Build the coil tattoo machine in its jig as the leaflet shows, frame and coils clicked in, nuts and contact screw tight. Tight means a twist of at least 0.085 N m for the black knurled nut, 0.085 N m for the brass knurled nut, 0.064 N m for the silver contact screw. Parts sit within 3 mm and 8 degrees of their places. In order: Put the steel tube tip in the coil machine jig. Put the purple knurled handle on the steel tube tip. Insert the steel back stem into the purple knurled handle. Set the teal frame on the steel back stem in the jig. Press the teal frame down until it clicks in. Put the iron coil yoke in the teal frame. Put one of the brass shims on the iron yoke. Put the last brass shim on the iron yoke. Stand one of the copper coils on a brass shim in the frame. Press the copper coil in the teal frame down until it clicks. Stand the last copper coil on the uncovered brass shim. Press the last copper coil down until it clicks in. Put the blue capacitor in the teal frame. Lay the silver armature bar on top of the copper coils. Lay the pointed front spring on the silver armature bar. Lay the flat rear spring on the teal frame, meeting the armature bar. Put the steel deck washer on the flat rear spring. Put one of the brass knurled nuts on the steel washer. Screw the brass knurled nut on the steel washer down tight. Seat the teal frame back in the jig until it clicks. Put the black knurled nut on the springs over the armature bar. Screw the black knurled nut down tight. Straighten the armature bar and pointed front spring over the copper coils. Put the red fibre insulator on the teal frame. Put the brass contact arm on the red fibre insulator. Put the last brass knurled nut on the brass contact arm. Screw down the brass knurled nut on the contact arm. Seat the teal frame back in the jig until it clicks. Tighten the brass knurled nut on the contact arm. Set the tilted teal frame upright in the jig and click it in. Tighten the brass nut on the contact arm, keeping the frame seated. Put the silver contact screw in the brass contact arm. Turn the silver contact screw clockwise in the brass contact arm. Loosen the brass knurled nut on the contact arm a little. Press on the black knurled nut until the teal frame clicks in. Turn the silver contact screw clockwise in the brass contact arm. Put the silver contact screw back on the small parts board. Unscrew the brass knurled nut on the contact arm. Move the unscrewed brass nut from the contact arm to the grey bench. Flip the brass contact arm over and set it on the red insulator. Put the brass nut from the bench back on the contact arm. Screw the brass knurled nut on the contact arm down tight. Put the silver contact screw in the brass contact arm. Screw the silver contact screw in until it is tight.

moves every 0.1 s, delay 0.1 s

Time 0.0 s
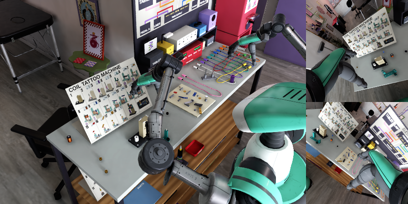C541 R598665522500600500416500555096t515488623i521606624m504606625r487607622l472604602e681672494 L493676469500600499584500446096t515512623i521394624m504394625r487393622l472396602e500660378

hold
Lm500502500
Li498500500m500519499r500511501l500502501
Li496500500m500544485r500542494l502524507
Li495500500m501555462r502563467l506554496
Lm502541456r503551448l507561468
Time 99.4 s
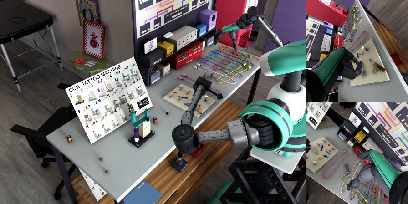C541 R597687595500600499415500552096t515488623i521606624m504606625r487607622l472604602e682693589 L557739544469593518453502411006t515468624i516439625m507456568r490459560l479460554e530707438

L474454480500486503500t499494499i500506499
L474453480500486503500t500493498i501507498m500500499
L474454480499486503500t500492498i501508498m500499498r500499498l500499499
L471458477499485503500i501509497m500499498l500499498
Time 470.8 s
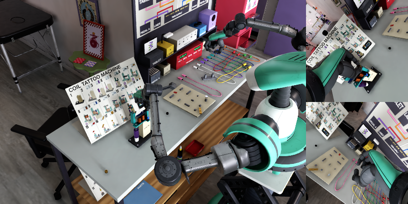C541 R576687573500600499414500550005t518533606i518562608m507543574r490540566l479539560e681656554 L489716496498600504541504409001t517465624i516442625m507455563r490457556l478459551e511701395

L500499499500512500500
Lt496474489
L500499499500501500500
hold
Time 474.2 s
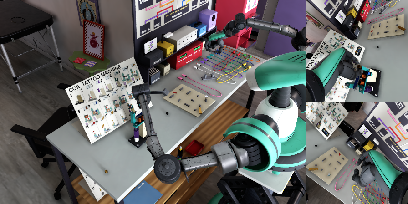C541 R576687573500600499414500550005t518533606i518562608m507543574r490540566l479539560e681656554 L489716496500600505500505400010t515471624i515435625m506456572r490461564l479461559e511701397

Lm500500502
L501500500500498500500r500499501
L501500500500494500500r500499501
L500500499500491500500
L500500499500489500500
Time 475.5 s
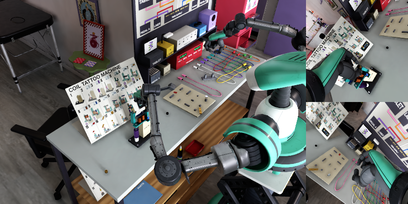C541 R576687573500600499414500550005t518533606i518562608m507543574r490540566l479539560e681656554 L489716496498600504536504407010t515471624i515435625m506457574r490460566l479461560e511701395

L501500500500488500500
L501499500500489500500
L500500500500489500500
L500500500499488500500
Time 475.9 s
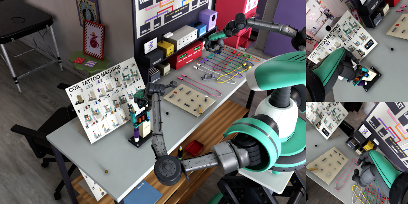C541 R576687573500600499414500550005t518533606i518562608m507543574r490540566l479539560e681656554 L489716496498600503551504414010t515471624i515435625m506457574r490460566l479461560e511701395

L500500500499488500500
L501499500500488500500
L501500500500489500500
L500500500500489500500
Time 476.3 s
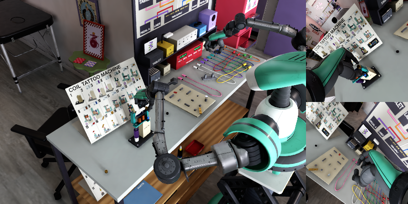C541 R576687573500600499414500550005t518533606i518562608m507543574r490540566l479539560e681656554 L489717496497600502566504425010t515471624i515435625m506457574r490460566l479461560e511701398

L500500500499490500500e498495505
L500499500500491500500
L500499500500494500500
L501500500500497500500
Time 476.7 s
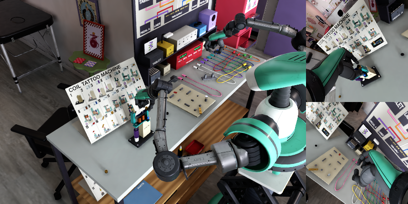C541 R576687573500600499414500550005t518533606i518562608m507543574r490540566l479539560e681656554 L489716496497600502574504433010t515471624i515435625m506457574r490460566l479461560e510699399

hold
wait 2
Lt500496500i500504500
hold
Lt500496500i501505500
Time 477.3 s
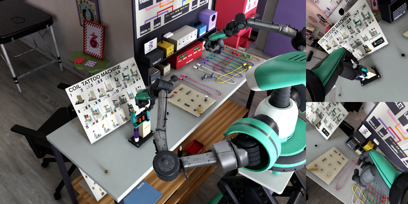C541 R576687573500600499414500550005t518533606i518562608m507543574r490540566l479539560e681656554 L489717496497600502575503434007t515469624i515437625m506457574r490460566l479461560e510699399

Lt500496500i501505500
Lt500496500i501505500
Lt500499499i500502499
Lt501495498i501506498m500500498r500500499l500500499
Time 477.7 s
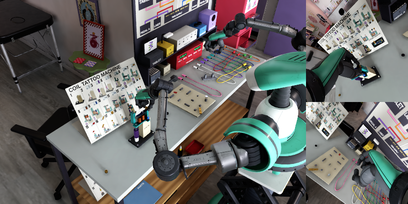C541 R576687573500600499414500550005t518533606i518562608m507543574r490540566l479539560e681656554 L489716496497600502575503434003t515466625i516440626m506456574r490460566l479461560e510699399

Lt501492497i501508497m500500497r500500497l500500497
Lm500500497
Lm500500497r500500497l501500497
Lm500500497r500500497l501499498
Lm500500497l501499498
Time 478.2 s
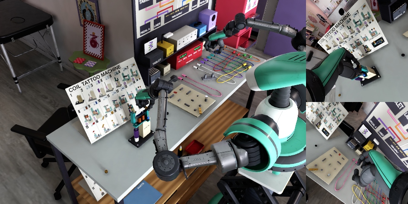C541 R576687573500600499414500550005t518533606i518562608m507543574r490540566l479539560e681656554 L489717496497600502575503434002t515465624i516441625m506456571r491460563l479461557e510699399

Lm500500497r500500497l500500498
hold
Li501508497m500500497r499500497l500500498
Lt502490497i502511496m500500497r499499498l500499498
Lt503480493i504520492
Lt504470487i506529486m500499499r500498500l500499499
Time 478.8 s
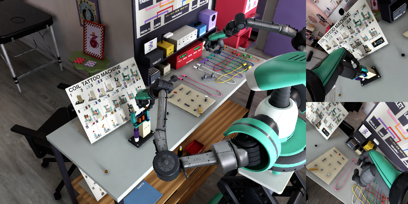C541 R576687573500600499414500550005t518533606i518562608m507543574r490540566l479539560e681656554 L489717496497600502575503434002t515465624i516441625m506456565r490460558l479460553e510699399

Lt504470486i504529485m500499499r500498499
Lm500499499l500499499
Li505529485m500500499
Lt506471486r500499499
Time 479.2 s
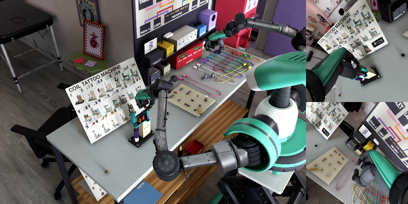C541 R576687573500600499414500550005t518533606i518562608m507543574r490540566l479539560e681656554 L489717496497600502575503434000t514464624i516442625m506455564r490458557l478458552e510699399

hold
hold
L500499500500506500500
L500499500500512500500
L500499499500516500500
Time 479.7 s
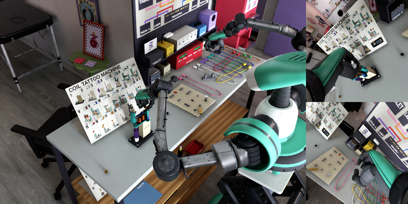C541 R576687573500600499414500550005t518533606i518562608m507543574r490540566l479539560e681656554 L489717496497600502572503430000t515464624i516442625m507455563r490457556l478458551e510700399

L500499499500515500500
L500499500500510500500
hold
hold
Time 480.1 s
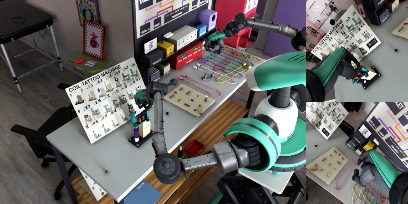C541 R576687573500600499414500550005t518533606i518562608m507543574r490540566l479539560e681656554 L489717496498600502559503419000t517464624i516442625m507455563r490457556l478458551e511700397

hold
L500499500500508500500
L500499500500514500500
L500499500500512500500
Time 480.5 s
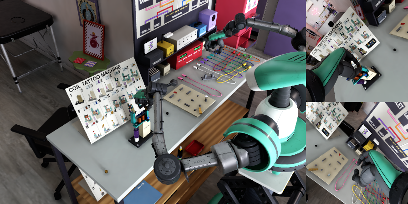C541 R576687573500600499414500550005t518533606i518562608m507543574r490540566l479539560e681656554 L489717496498600502553503415000t518464624i516442625m507455563r490457556l478458551e511700396

Lt500471487
hold
L501499500
hold
L501499500500504500500
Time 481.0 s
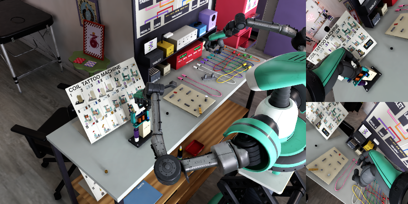C541 R576687573500600499414500550005t518533606i518562608m507543574r490540566l479539560e681656554 L489717496498600502547503412000t519464624i516442625m507455563r490457556l478458551e511700396

L500499500500512500500
L500499500500514500500t498471487
hold
hold
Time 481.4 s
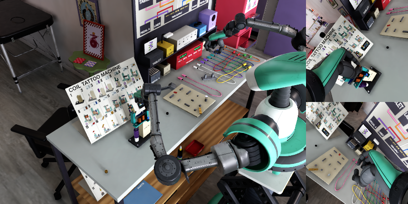C541 R577687573499600499414500550005t518533606i518562608m507543574r490540566l479539560e681656554 L490717497498600502534503406000t518464624i516442625m507455563r490457556l478458551e511700395

hold
hold
L499499499500508500500
L499499499500514501500
L499499499501512500500t498472486i506530484
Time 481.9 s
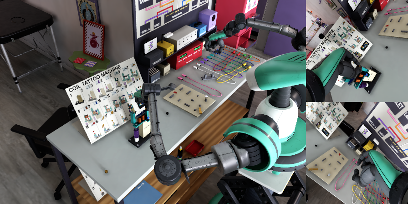C541 R577687573499600499414500550005t518533606i518562608m507543574r490540566l479539560e681656554 L490717496499600502531503405000t518463624i516442625m507455563r490457556l478458551e511700395

hold
L498500499500501500500
L498499499
Lt497473487
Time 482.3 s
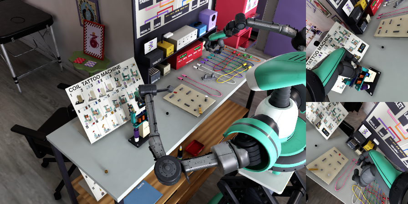C541 R576687573500600499414500550005t518533606i518562608m507543574r490540566l479539560e681656554 L490717497499600503520504402000t518463623i516443625m507455563r490457556l478458551e511701396

L499500500500500500500
L500502500t504478489i504521488
hold
hold
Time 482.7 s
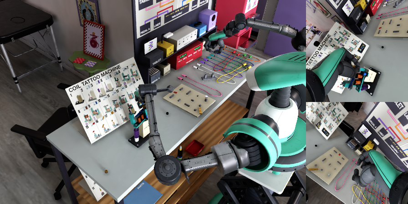C541 R576687573500600499414500550005t518533606i518562608m507543574r490540566l479539560e681656554 L490717497499600503520504402000t514457621i517449623m507455563r490457556l478458551e511701396

Lt504477489i504523488
Li504522488
Lt503487494i502513493m500500502r500501502l500501501
Lt503506501i499494501m500501505r500501504l501502505
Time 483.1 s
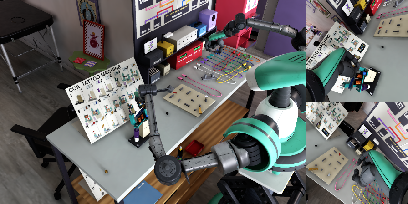C541 R576687573500600499414500550005t518533606i518562608m507543574r490540566l479539560e681656554 L490717497499600503520503402000t511455620i518452622m507455563r490457556l478458551e511701396

Lt503517503i498484503m500501506r500502505l501502507
Lt503516503i499485504r500501504l500501504
Lt501511502i499489502
Lm500500502r500500502l500500502
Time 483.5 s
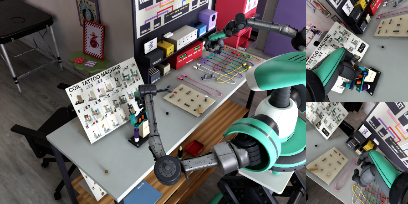C541 R576687573500600499414500550005t518533606i518562608m507543574r490540566l479539560e681656554 L490717497499600503520503402011t514471624i516435626m507456569r490459562l478460557e511701396

Lm500500502r500500502l501501503
Lt500500501i499499500m500500502r500500502
Lm500500502r500500502
Lt500499500m500500502
Lm500500502r500501501
Lr500501501
